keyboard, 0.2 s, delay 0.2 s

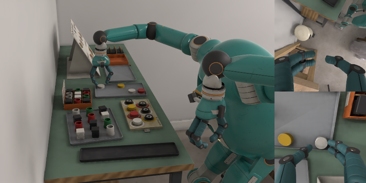R -180 614 1535, 0 100 -1, -96 -1 -27, 40, tips 0 -29 145, 12 28 147, -12 28 147. L 204 482 745, 0 100 0, 85 0 53, 22, tips 0 20 129, 12 -19 131, -12 -19 131. Base. Camera 651, 1 40 92, 100 -2 0

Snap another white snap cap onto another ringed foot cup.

R> f1 s2 x5 thumb 0 2 -1 index 0 -2 -1 middle 0 -2 0
